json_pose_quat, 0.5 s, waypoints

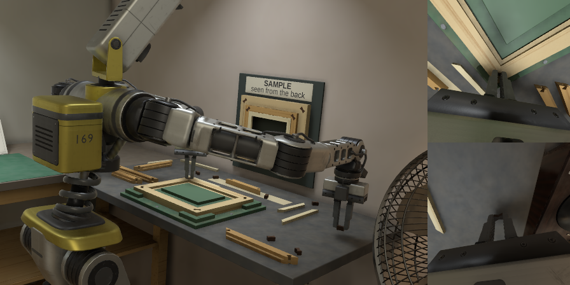R 517 -440 897, 0 0 -100, 27 -96 0, 19. L 466 135 908, 0 0 -100, -71 71 0, 7. Base. Camera -638 -1091 1339, 69 70 -19, 72 -69 7
{"right": {"position": [0.517, -0.440, 0.897], "rotation": [0.001, 0.990, 0.138, 0.001], "gripper": 0.019}, "left": {"position": [0.466, 0.135, 0.908], "rotation": [0.001, 0.384, -0.923, 0.000], "gripper": 0.007}, "base": [0.000, 0.000, 0.000]}

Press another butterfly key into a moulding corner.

{"right": {"position": [0.458, -0.369, 0.944], "rotation": [0.000, 0.980, 0.197, 0.001], "gripper": 0.001}, "left": {"position": [0.466, 0.135, 0.906], "rotation": [-0.003, 0.384, -0.923, 0.000], "gripper": 0.009}}
